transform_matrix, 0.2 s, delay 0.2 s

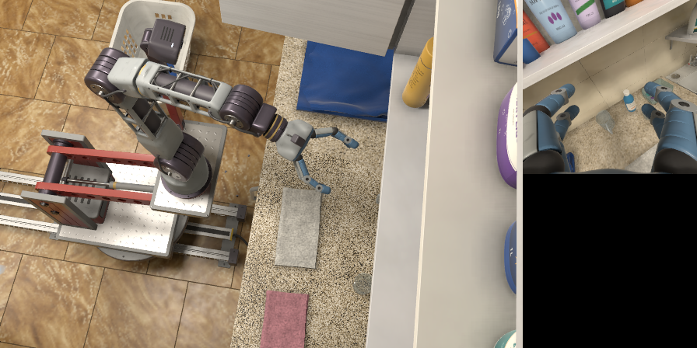R 776 -131 1417, 90 -27 -35, -38 -87 -31, 100, tips 18 -58 147, 18 58 147, -18 58 147, -18 -57 147. Base. Camera 695 -595 2568, -7 34 -94, 99 16 -1
matrix: 0.218 -0.379 0.899 0.776 -0.413 -0.871 -0.267 -0.131 0.884 -0.313 -0.346 1.417; gripper: 0.100; thumb: 0.018 -0.058 0.147; index: 0.018 0.058 0.147; middle: -0.018 0.058 0.147; ring: -0.018 -0.057 0.147
base: 0.000 0.000 0.000

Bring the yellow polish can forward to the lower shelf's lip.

matrix: 0.142 -0.183 0.973 0.777 -0.261 -0.955 -0.142 -0.066 0.955 -0.234 -0.184 1.493
